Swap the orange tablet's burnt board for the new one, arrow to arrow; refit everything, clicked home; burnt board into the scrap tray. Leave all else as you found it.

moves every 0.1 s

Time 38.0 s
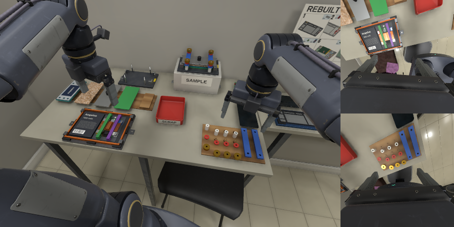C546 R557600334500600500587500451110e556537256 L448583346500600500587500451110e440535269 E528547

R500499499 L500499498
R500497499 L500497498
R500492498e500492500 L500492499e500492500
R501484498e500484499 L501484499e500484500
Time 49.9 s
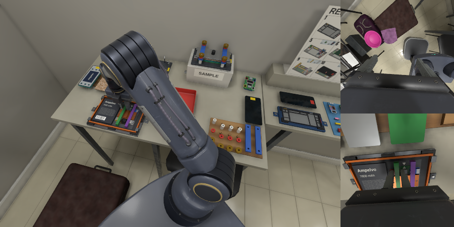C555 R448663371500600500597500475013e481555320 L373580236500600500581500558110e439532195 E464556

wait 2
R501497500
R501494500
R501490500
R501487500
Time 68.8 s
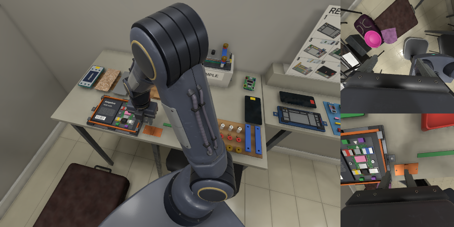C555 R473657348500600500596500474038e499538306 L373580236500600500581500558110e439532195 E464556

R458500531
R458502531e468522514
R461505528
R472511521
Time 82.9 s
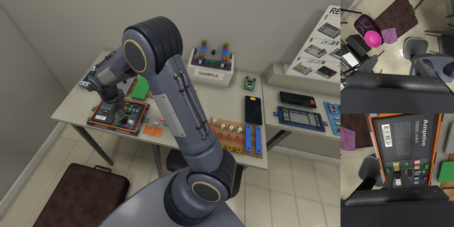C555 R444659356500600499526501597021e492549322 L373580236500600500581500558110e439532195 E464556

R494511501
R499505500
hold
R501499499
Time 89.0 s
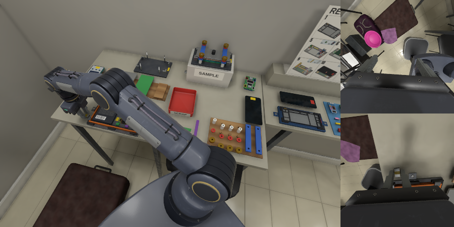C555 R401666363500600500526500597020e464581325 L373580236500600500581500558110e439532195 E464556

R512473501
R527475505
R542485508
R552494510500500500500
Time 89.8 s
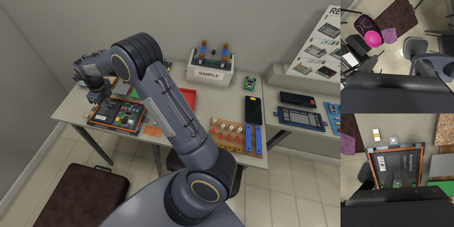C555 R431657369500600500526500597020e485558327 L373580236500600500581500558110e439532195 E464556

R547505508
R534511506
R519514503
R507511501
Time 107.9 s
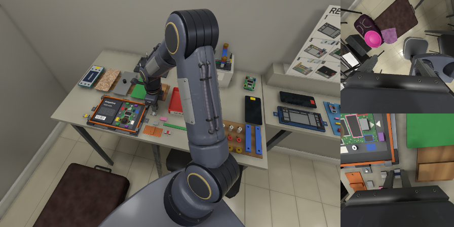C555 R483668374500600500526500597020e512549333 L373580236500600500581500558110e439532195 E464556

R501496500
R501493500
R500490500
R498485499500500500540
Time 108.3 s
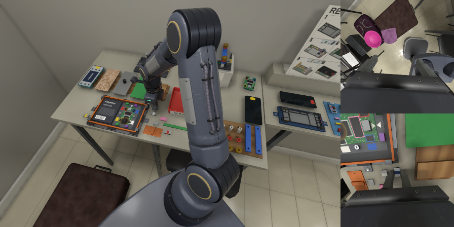C555 R483665374500600500526500597020e513548332 L373580236500600500581500558110e439532195 E464556

R495476497500500500540
R485475493500500500540
R470481487500500500540
R458491482500500500540
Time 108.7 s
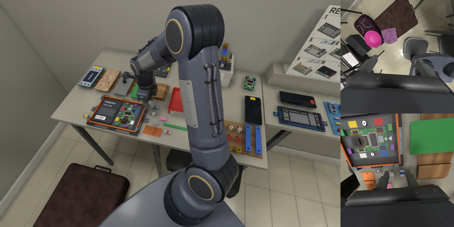C555 R474657371500600500526500597053e512545328 L373580236500600500581500558110e439532195 E464556

R453496480500500500540
R454500480
R454503480
R463508483
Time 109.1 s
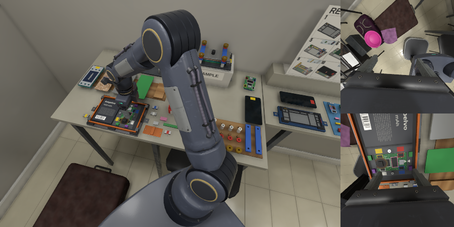C555 R455658363500600500526500597086e502547326 L373580236500600500581500558110e439532195 E464556

R477513490
R490513495e485507500
hold
hold
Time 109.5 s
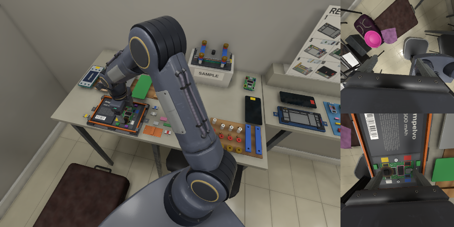C555 R451662362500600500526500597086e495549325 L373580236500600500581500558110e439532195 E464556

hold
hold
R501503500
R500506500
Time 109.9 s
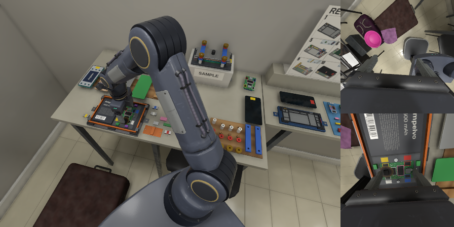C555 R451663362500600500526500597086e495549325 L373580236500600500581500558110e439532195 E464556

R500507500
R500505500
R501503500
hold
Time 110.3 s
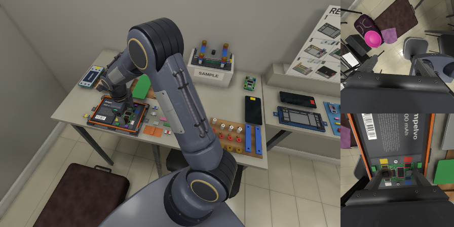C555 R451665362500600500526500597086e494551326 L373580236500600500581500558110e439532195 E464556

hold
R501500499500500500460
R501500499500500500460
R501499499500500500460
R501499500500500500460
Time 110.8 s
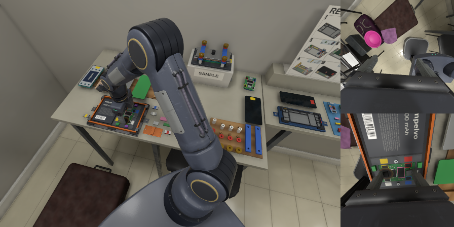C555 R451665362500600500526500597079e494551326 L373580236500600500581500558110e439532195 E464556

R501499500500500500490
R501497500500500500490
R501495499500500500490
R501492499
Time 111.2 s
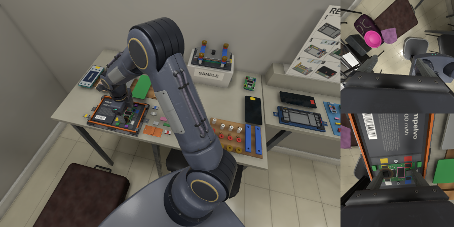C555 R451664362500600500526500597079e494550326 L373580236500600500581500558110e439532195 E464556

R501489500
R502478500
R506470501
R522470506
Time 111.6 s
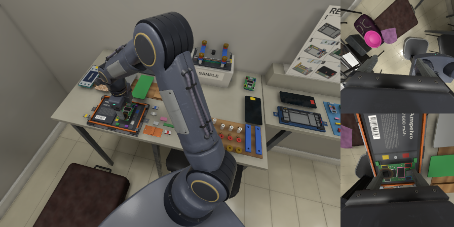C555 R452654362500600500525500597079e498547324 L373580236500600500581500558110e439532195 E464556

R539479512500499500500
R549489515500498500500
R553496516
R554499516500499500500
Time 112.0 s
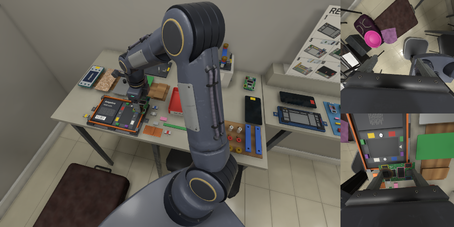C555 R472651368500600500524500597079e511542323 L373580236500600500581500558110e439532195 E464556

R553500516500499500500
R554499516500498500500
R553499516
R553499516
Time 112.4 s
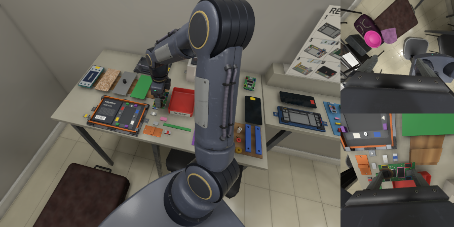C555 R493650374500600500522500598079e523540324 L373580236500600500581500558110e439532195 E464556

R553500516501499499500
R553502516501498499500
R548504514500498500500
R536510510
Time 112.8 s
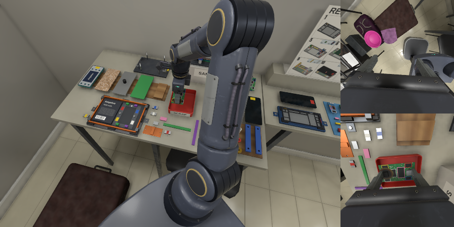C555 R514652381500600500519500598079e532541325 L373580236500600500581500558110e439532195 E464556

R520515505
R507512501
R502505500
hold
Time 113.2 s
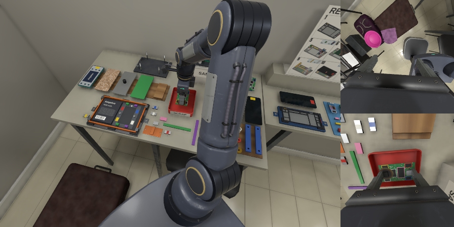C555 R517656381500600500519500598079e533543327 L373580236500600500581500558110e439532195 E464556

hold
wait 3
R500498499
hold
R500499499
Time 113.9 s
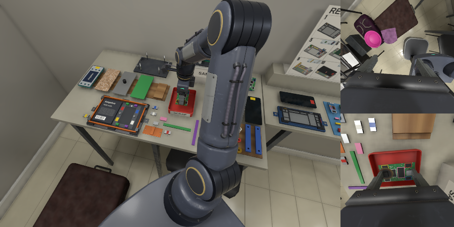C555 R517656381500600500519500598079e533543327 L373580236500600500581500558110e439532195 E464556

hold
hold
R501509498
R502518497500500499500
R503523496500501498500
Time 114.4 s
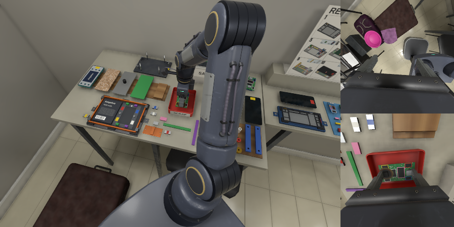C555 R517661381501600500520500598079e532544329 L373580236500600500581500558110e439532195 E464556

R503521497
R502516497
R501509498
hold
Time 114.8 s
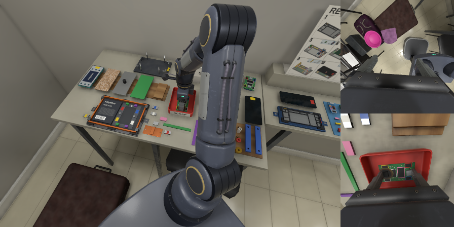C555 R518667380502600500520500598079e530547333 L373580236500600500581500558110e439532195 E464556

hold
R500500500
hold
R500500500500500500510
R501500499500500500508
R501500499
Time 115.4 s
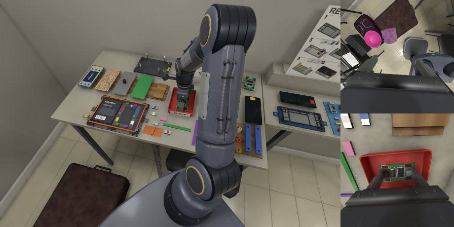C555 R518667380501600499520500598079e530547333 L373580236500600500581500558110e439532195 E464556

hold
hold
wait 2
R500496499
R500491499
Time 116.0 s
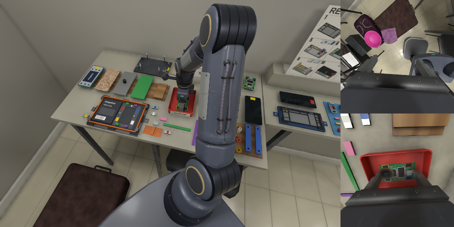C555 R518666380502600499520500598087e530547333 L373580236500600500581500558110e439532195 E464556

R501485499
R501480500501500500460
R503473500500500500460e503488484
R508467500500501500460e507487481
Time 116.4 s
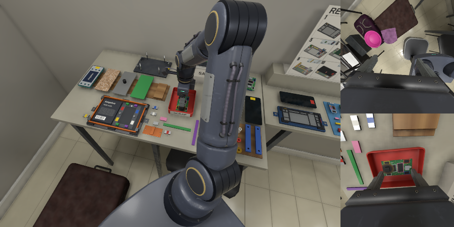C555 R518657380501600500520500598070e531543328 L373580236500600500581500558110e439532195 E464556

R524472499500502500460
R542483499500502500460
R552492499500503500472
R555497500500503500500
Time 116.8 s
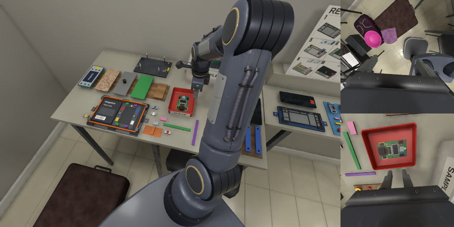C555 R535651380501600500524500597021e538540322 L373580236500600500581500558110e439532195 E464556

R555499500500503500500
R555500500500503500500
R554500499500503500500
R554499499501503500500
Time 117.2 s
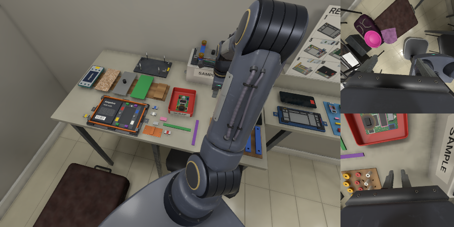C555 R557651380501600499528500596020e544541322 L373580236500600500581500558110e439532195 E464556

R555499499501503500500
R555499501500503500500
R554500505500503500500
R552500510500503500500
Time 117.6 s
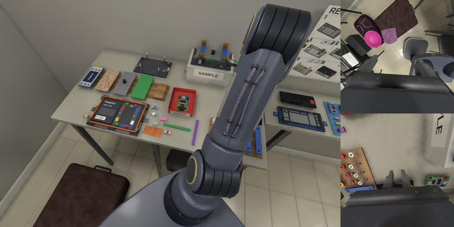C555 R579651381500600500532500595020e550544324 L373580236500600500581500558110e439532195 E464556

R549500518500503500500
R546499526500503500500
R541499535501503500500
R536500540501503500500
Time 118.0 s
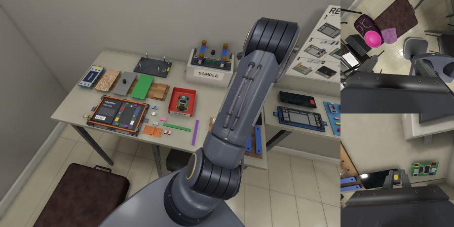C555 R597651392500600500536500593020e556555334 L373580236500600500581500558110e438532195 E464556

R530506541501503500500
R527511539501503500500
R518517526
R509519512
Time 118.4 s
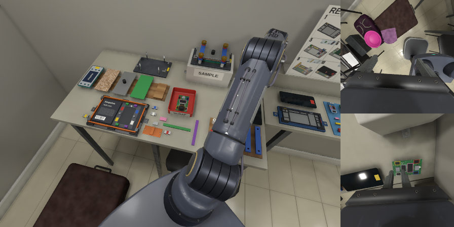C555 R607656405499600500539501592020e563572345 L373580236500600500581500558110e438532195 E464556

R502513503
hold
hold
hold
hold
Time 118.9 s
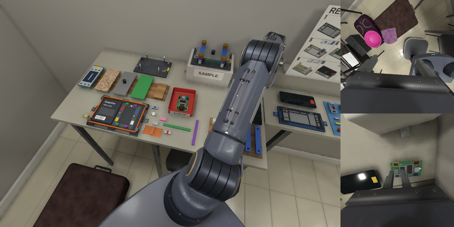C555 R607659406500600500539500592020e563574346 L373580236500600500581500558110e438532195 E464556

hold
R501503496
R502508495
R502511495
R501511497
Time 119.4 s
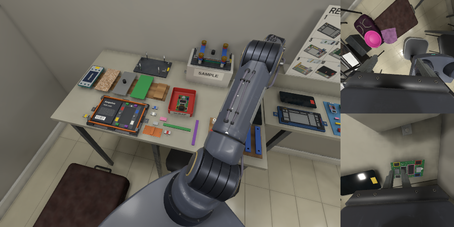C555 R608661405500600500539500592020e564575346 L373580236500600500581500558110e438532195 E464556

R500509499
R500506499
R500502499
hold
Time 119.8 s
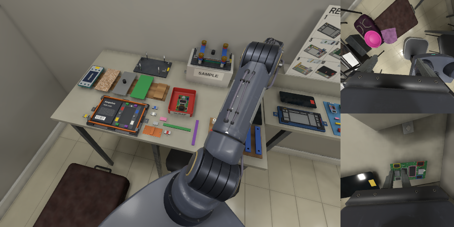C555 R608665405500600500539500592020e564576346 L373580236500600500581500558110e438532195 E464556

hold
R500499499500500499480
hold
hold
hold
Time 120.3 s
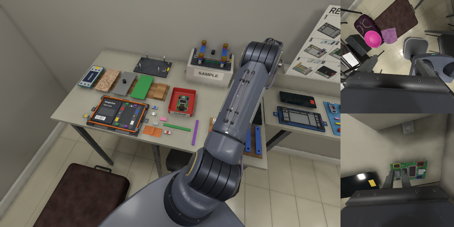C555 R608665405501600500539499592020e564576347 L373580236500600500581500558110e439532195 E464556

hold
hold
R500497499
R500493499
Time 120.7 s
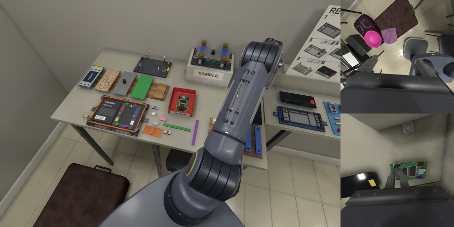C555 R608664405501600500539500592013e564576347 L373580236500600500581500558110e438532195 E464556

R499483498
R498469497
R494464486
R487470469e486460479
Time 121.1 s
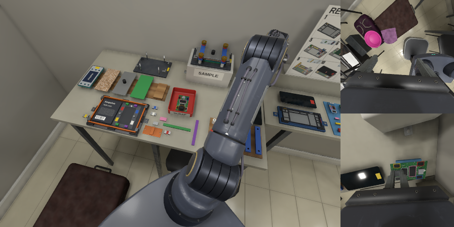C555 R606653401501600501539499592013e562569343 L373580236500600500581500558110e438532195 E464556

R479483455499499501500e483455472
R474492449
R468497452500498500500
R460499458
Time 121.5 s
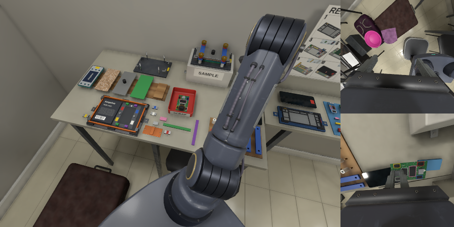C555 R595650383501600501537499593013e556551331 L373580236500600500581500558110e438532195 E464556

R452499467499498500500
R447500476
R445500483499498500500
R443499487
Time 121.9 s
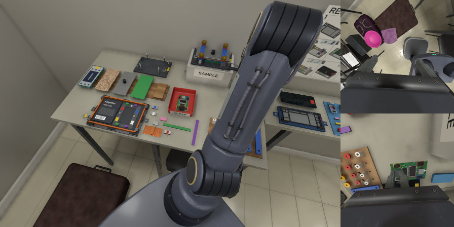C555 R576650374501600500535500594013e550541320 L373580236500600500581500558110e439532195 E464556

R442499489500499501500
R441499489500499501500
R443499489
R442499489500498500500
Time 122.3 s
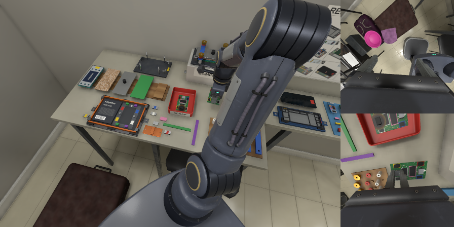C555 R549650370501600500534500594013e546537314 L373580236500600500581500558110e439532195 E464556

R443500490
R442500489
R442499489500499501500
R441499489
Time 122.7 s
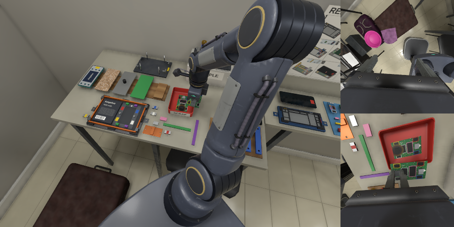C555 R525650366501600500532499595013e542536313 L373580236500600500581500558110e439532195 E464556

R442499489500498501500
R443500489
R443499489
R442499489500499500500
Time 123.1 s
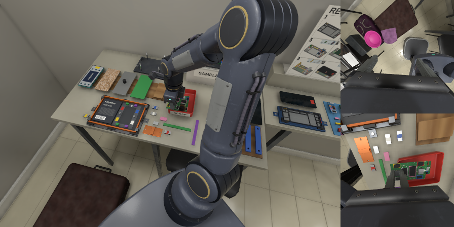C555 R502650362500600500530500595013e535536316 L373580236500600500581500558110e439532195 E464556

R442499489500498500500e468503508
R443500489
R442500489500499501500
R443499489500499501500
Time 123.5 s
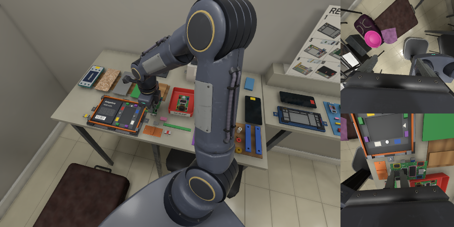C555 R478651359501600500528500596013e522538319 L373580236500600500581500558110e439532195 E464556

R443499489500498501500
R443499489
R448506490500499500500
R453516491500499500500
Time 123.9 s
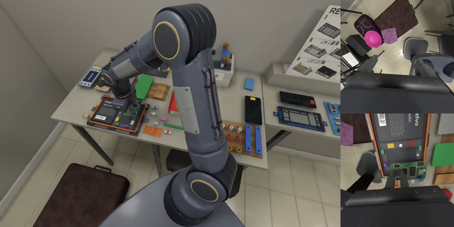C555 R455652355501600500526500597013e507542322 L373580236500600500581500558110e439532195 E464556

R466525493
R484528497
R497522499
R502511500500500501500
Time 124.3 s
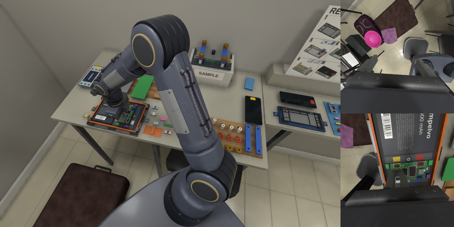C555 R448662354501600500526500597013e497548325 L373580236500600500581500558110e439532195 E464556

hold
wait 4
R502499500
hold
hold
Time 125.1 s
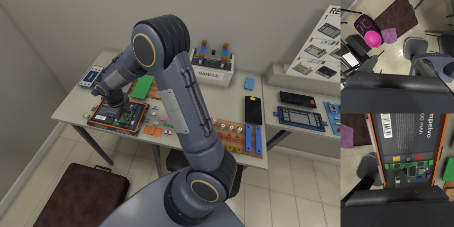C555 R449662354500600500526500597013e497548325 L373580236500600500581500558110e439532195 E464556

hold
R501502499498500500500
R500504498497500500500
R501505498
R501504499
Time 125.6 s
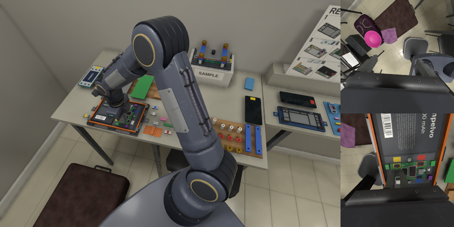C555 R449664353500600497526503597013e496550326 L373580236500600500581500558110e439532195 E464556

R502502501
R502501503
R502501503
R501503501
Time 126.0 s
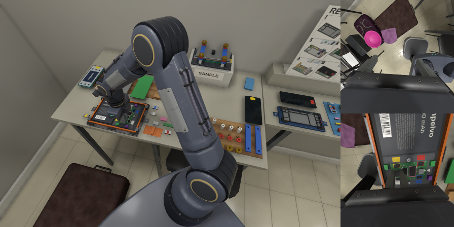C555 R449664354500600498526502597013e496550327 L373580236500600500581500558110e439532195 E464556

hold
hold
hold
R501500501499500500510
R501500501499500500508
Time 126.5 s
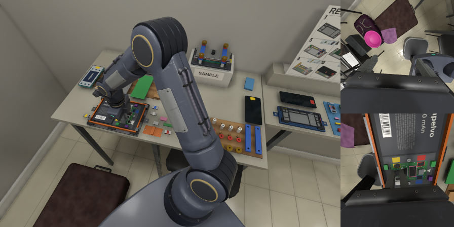C555 R449665354500600498526502597013e496550327 L373580236500600500581500558110e439532195 E464556

hold
hold
hold
hold
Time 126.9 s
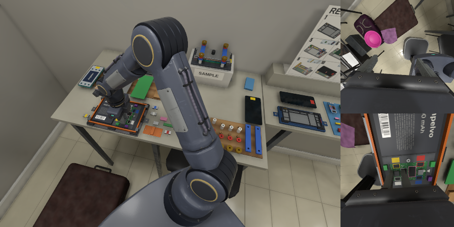C555 R449665354500600497526503597021e496550327 L373580236500600500581500558110e439532195 E464556

hold
R501497499
R502493499
R501490499
R502488500
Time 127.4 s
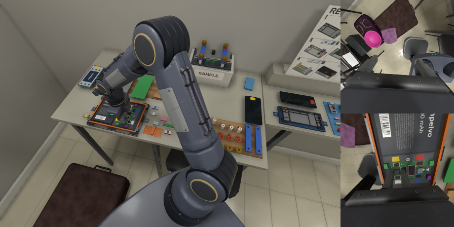C555 R449663354500600497526503597021e497549327 L373580236500600500581500558110e439532195 E464556

R510484506
R521482512501500501500
R534487520
R544495525501500500500
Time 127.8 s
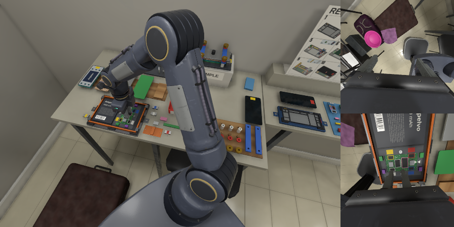C555 R454657357500600498526502597021e505546326 L373580236500600500581500558110e439532195 E464556

R549499529
R549501529501500500500
R547505528502500500500
R542511525
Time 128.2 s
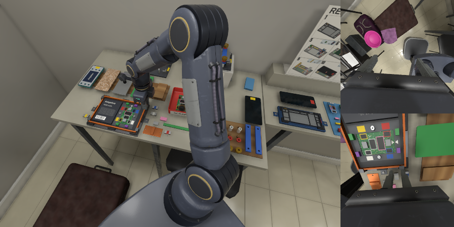C555 R473657369500600499526501597021e516545329 L373580236500600500581500558110e439532195 E464556

R529518516
R514521508
R504514501
R501505500
